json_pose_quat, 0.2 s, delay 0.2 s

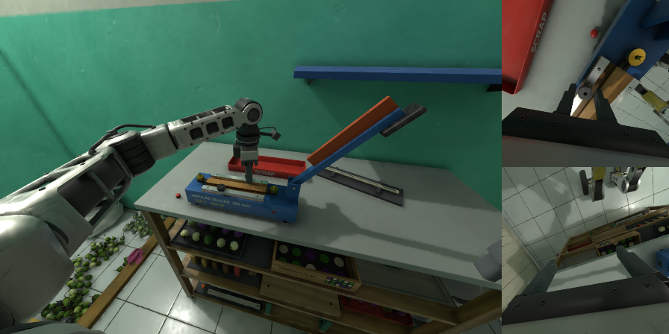R 319 -250 220, 0 0 -100, 0 100 0, 110. L 530 209 96, 1 0 -100, -90 -44 0, 34. Base. Camera 122 34 428, 77 32 -56, 38 -93 0
{"right": {"position": [0.319, -0.250, 0.220], "rotation": [0.002, -0.001, 1.000, 0.000], "gripper": 0.110}, "left": {"position": [0.530, 0.209, 0.096], "rotation": [0.001, -0.850, 0.527, -0.003], "gripper": 0.034}, "base": [0.000, 0.000, 0.000]}

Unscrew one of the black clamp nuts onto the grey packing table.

{"left": {"rotation": [0.000, -0.686, 0.728, -0.003]}}
